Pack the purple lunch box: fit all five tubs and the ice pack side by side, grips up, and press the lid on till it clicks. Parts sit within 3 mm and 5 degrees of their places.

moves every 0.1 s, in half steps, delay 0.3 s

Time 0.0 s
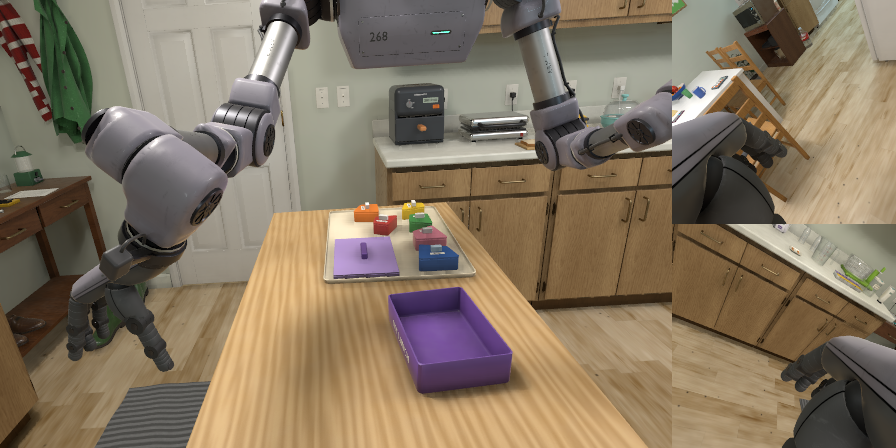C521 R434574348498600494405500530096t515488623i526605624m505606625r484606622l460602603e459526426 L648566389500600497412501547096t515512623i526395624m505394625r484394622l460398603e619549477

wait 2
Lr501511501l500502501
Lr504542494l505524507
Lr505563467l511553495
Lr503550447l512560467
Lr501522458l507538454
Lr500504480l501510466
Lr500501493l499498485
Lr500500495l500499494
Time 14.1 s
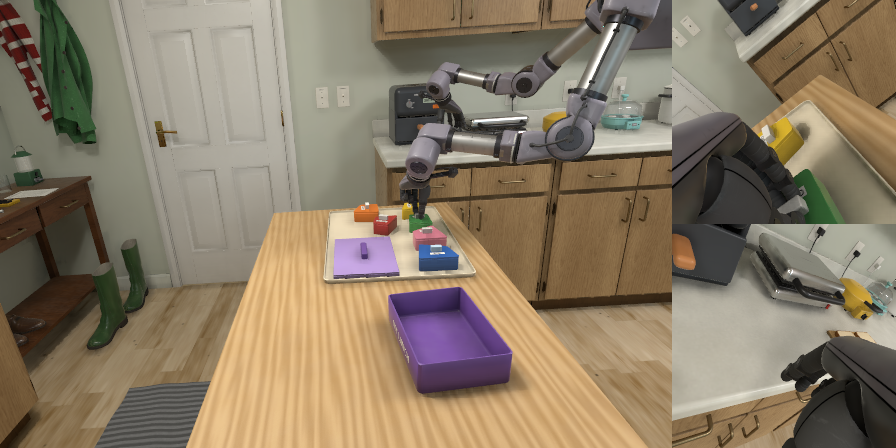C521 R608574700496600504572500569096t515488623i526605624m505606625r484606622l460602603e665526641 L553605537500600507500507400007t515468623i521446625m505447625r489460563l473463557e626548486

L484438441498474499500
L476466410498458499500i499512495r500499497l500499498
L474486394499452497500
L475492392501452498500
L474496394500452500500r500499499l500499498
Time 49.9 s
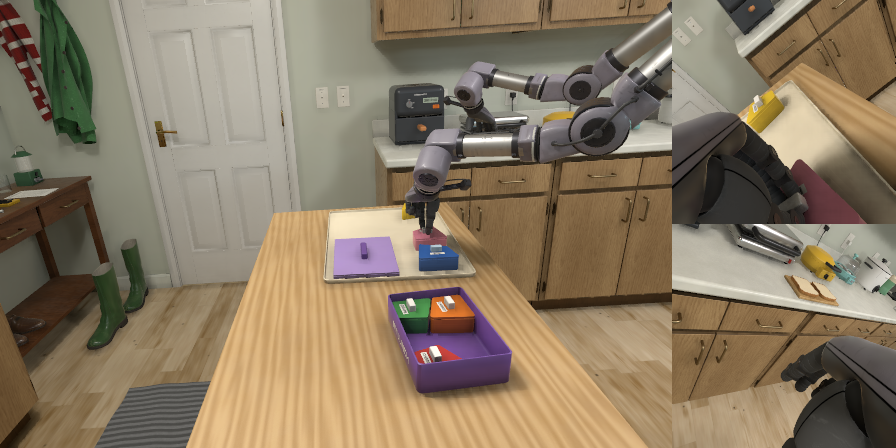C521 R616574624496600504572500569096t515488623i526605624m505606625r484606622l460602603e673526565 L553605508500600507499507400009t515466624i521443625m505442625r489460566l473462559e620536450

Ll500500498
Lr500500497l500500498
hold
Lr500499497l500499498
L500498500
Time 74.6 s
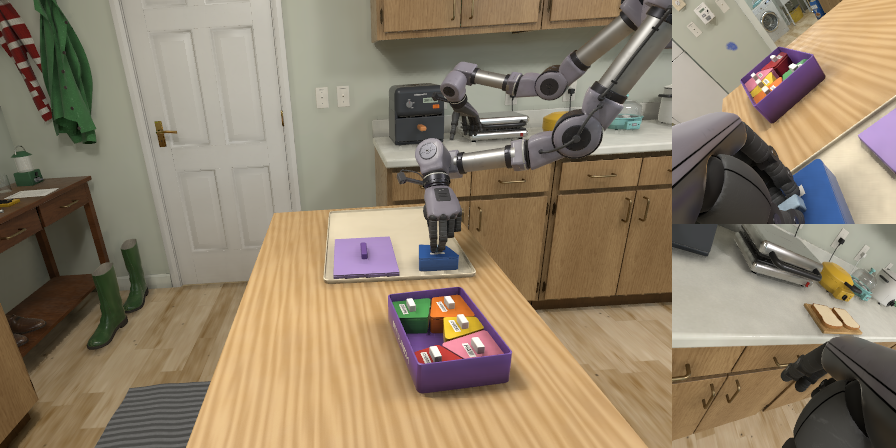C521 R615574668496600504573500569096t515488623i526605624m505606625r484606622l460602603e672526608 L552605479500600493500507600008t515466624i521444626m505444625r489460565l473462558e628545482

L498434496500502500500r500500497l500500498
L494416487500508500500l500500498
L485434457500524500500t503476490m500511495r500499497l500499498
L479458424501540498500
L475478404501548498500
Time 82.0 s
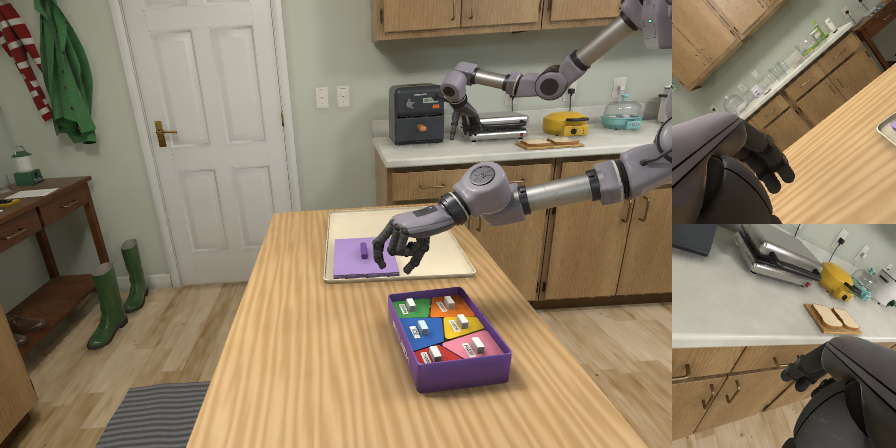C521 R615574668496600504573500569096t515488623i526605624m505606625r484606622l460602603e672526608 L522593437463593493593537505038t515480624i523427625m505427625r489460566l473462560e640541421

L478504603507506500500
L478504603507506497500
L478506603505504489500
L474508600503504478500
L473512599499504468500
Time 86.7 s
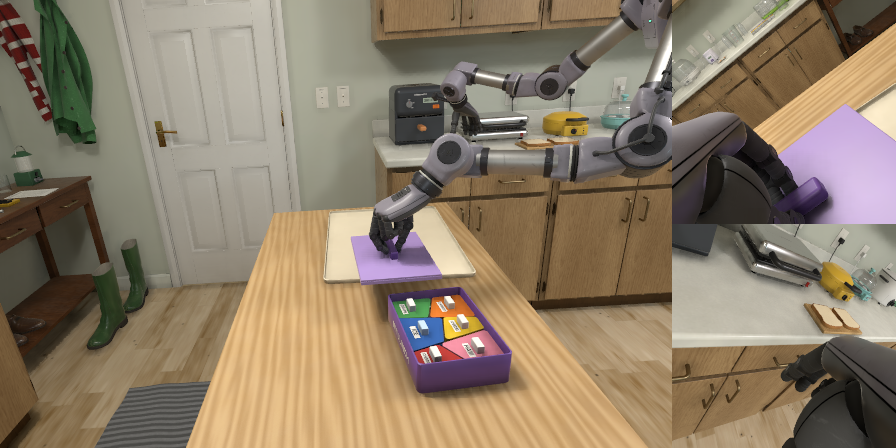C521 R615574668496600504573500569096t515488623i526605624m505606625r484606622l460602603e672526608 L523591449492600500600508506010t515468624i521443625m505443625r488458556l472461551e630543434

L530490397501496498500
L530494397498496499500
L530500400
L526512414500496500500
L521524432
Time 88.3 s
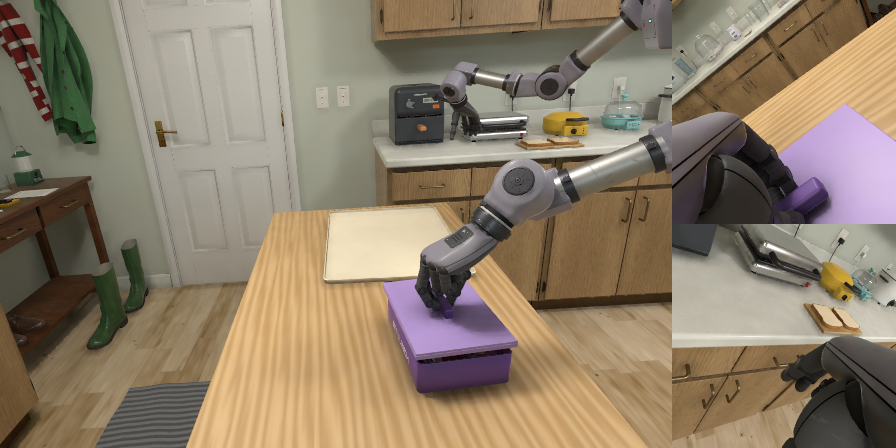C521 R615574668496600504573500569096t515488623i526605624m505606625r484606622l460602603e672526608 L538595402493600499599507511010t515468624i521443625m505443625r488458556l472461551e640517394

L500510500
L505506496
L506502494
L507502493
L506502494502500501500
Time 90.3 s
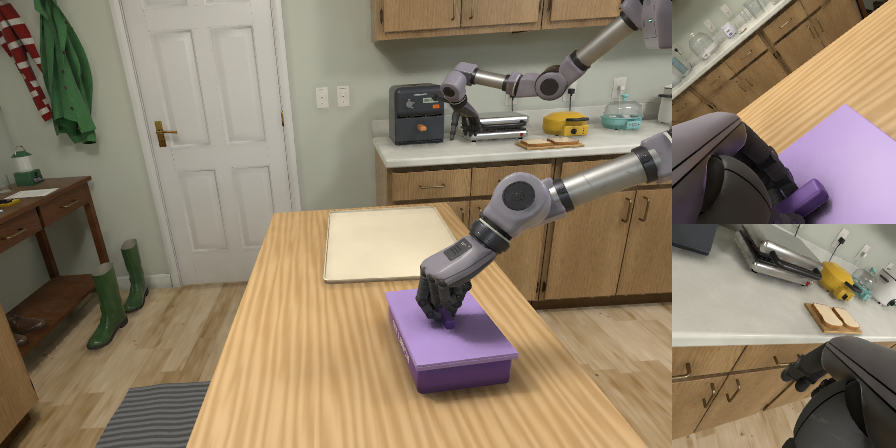C521 R615574667496600504573500569096t515488623i526605624m505606625r484606622l460602603e672526608 L538600402494600499599506510010t514470624i521445625m505445624r488457556l472460551e641522398

L503498499
hold
hold
hold
L500498500t502483495i499509497m500508496
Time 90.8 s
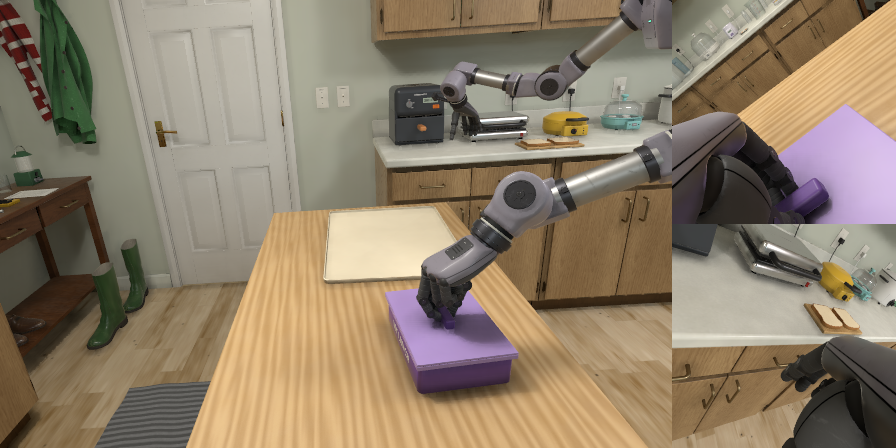C521 R615574668496600504573500569096t515488623i526605624m505606625r484606622l460602603e672526608 L538600402494600499599506511010t514469624i521444626m505444625r488457556l472460551e641522397

Lt500500499i500501500m500501500
Lt500501500i500499500m500499500
hold
Lt500499500i500499499m500499499
L500496500t500500499
L500484500t500504500i500495500m500495500
L501472503t501507500i501489500m500491500r500502504l500502504
L506464513497498505500t501509500i501488500m500488500r500503506l501503505
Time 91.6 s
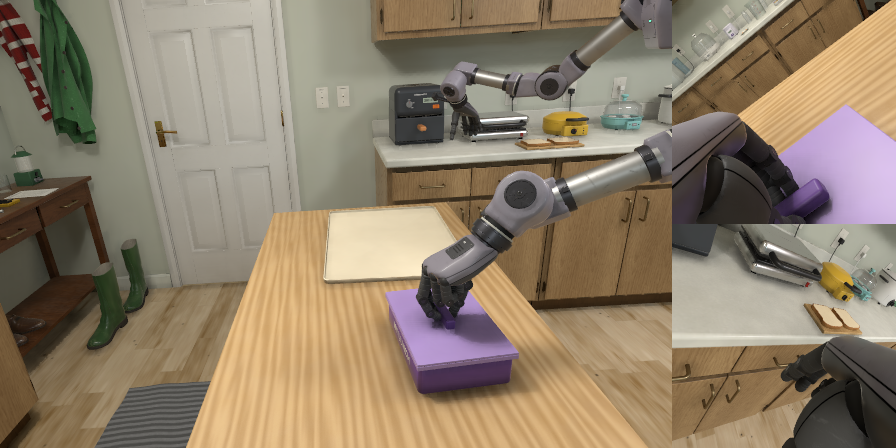C521 R615574668496600504573500569096t515488623i526605624m505606625r484606622l460602603e672526608 L538600402494600499599507511015t514471624i521442626m505442625r488457556l472460551e641521397

L514464526494498508500t500509500i501488500m500488500r500503507l501502506
L522466536495498511500t500509500i501490500m500489500r500501506l500501504
L524466540493498514500t500510500i501490500m500489500l500500503
L531466540492498516500t500510500i501490500m500489500
L538462540493496517500i501492500r500500501l500500501
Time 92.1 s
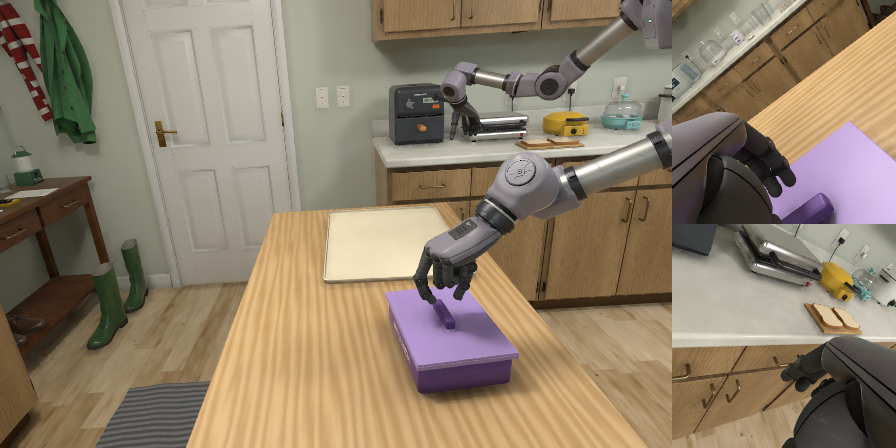C521 R615574668496600504573500569096t515488623i526605624m505606625r484606622l460602603e672526608 L540592405490599496599510511036t515480624i523429626m505429625r489460562l473462556e642515392

L542462535493496517500t500503500
L542466530492498516500
L533476519495498511500
L523484513498498506500
L508492506499500502500
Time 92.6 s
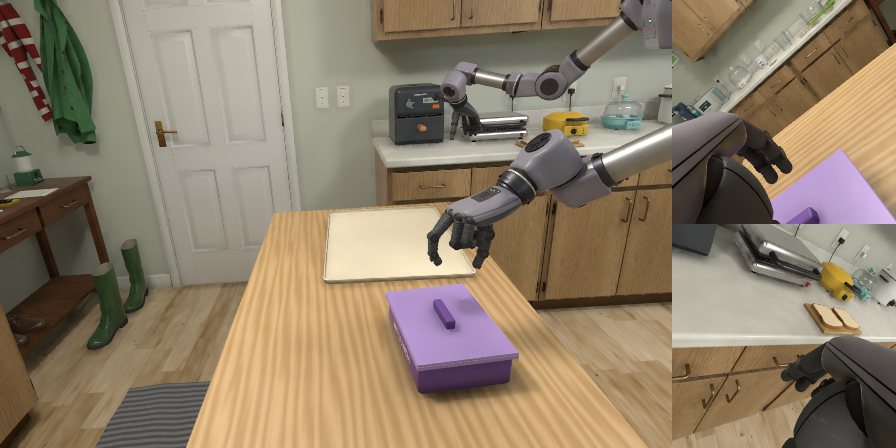C521 R615574668496600504573500569096t515488623i526605624m505606625r484606622l460602603e672526608 L548581415475596488596527513062t515492624i524415626m505415625r489460566l473463559e647506386

L502498501
hold
hold
hold
hold
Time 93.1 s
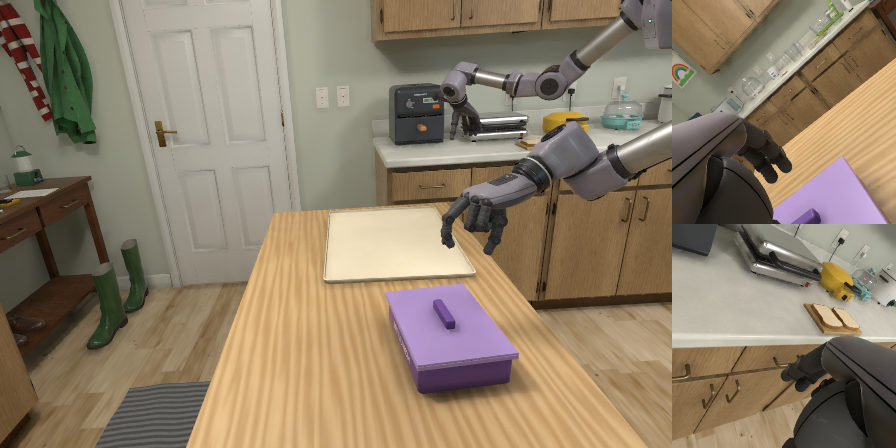C521 R615574668496600504573500569096t515488623i526605624m505606625r484606622l460602603e672526608 L553577419470594485594532513063t515492624i524415626m505415625r489460566l473463559e648502384

L501502498
hold
L501502498
hold
hold
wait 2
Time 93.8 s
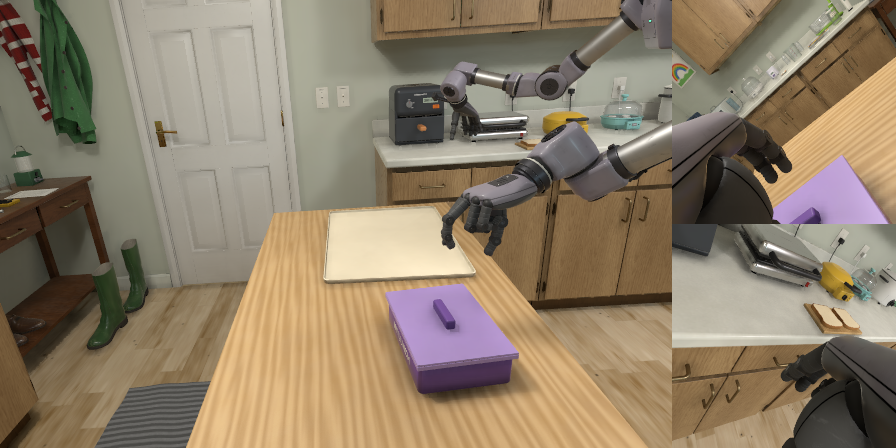C521 R615574668496600504573500569096t515488623i526605624m505606625r484606622l460602603e672526608 L553578418470594485594532513063t515492624i524415626m505415625r489460566l473463559e648502383

hold
hold
hold
hold
hold
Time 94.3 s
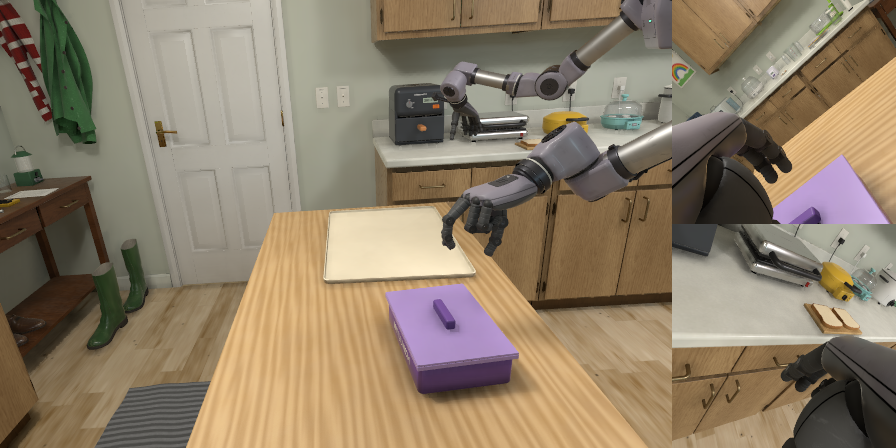C521 R615574668496600504573500569096t515488623i526605624m505606625r484606622l460602603e672526608 L553578418470594485594532513063t515492624i524415626m505415625r489460566l473463559e648502383

done
